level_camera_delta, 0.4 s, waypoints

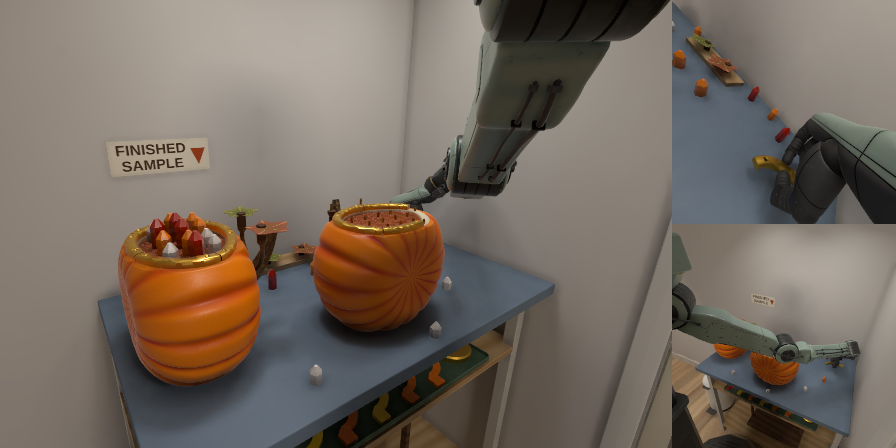R 197 378 1042, -7 100 5, -82 -8 57, 3, tips 22 39 128, 24 69 131, 8 53 77, -14 51 68. Base. Camera 414, 1 31 95, 100 -2 0

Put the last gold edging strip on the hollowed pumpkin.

R500395500500500500497t501507497i501494496m500500500r500500500 B500500500
